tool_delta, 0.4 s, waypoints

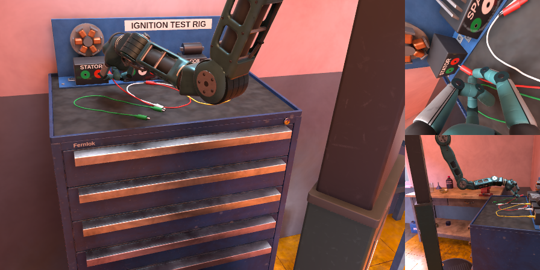R -247 399 1116, -35 76 55, 30 65 -70, 15, tips 0 29 105, 8 5 150, -8 4 149. Base. Camera 1418, 2 47 88, 100 -5 0

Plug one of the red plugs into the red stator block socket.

R475493521465506514485t500500500i492496495m506496496 B500500500
